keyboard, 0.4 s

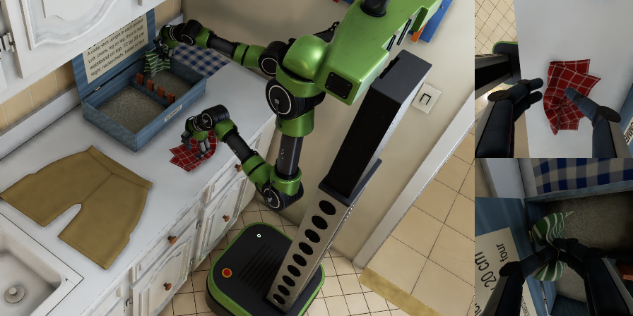R -108 1373 1657, -28 94 20, 77 34 -53, 0, tips 0 -6 142, 12 7 144, -12 9 145. L 62 1442 1208, 3 100 -2, -80 3 59, 34, tips 0 26 146, 12 -25 147, -12 -25 147. Base. Camera 1539, 12 77 63, 99 -15 0

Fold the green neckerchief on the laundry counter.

R> a6 f12 w7
